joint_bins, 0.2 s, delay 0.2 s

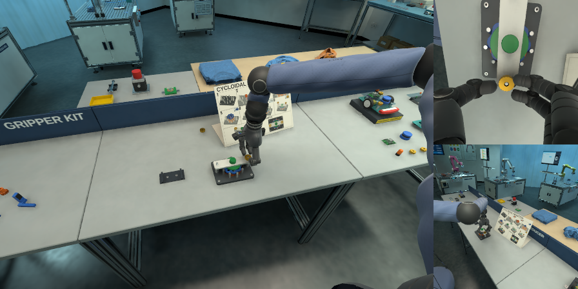R joints 94 49 -109 109 -74 -3 148, 703 -300 76, 0 1 -100, 100 2 0, 26, tips 0 -27 159, 15 22 161, -15 21 161. Torso joints 796. Base. Head -13 44. Camera 137 -27 755, 70 -16 -70, -23 -97 0

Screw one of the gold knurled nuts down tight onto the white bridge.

130 127 125 128 130 129 54 48 128 129 128 128 128 128 128 128 128 129 128 128 128 128 128
